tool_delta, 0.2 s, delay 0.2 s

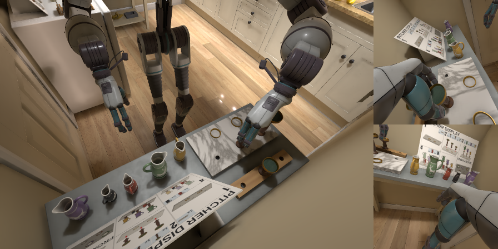R -209 615 465, 23 97 0, 20 -5 -98, 119, tips 21 -14 152, 30 130 154, 6 130 155. L 258 526 343, 2 100 -3, 63 1 78, 63, tips 21 -14 153, 30 -99 155, 5 -97 155. Base. Camera 640, 6 82 57, 100 -7 0

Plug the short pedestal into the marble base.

Rt500500500i500500500m500500500 L476491465500500500523t500511500i500488500m500486500
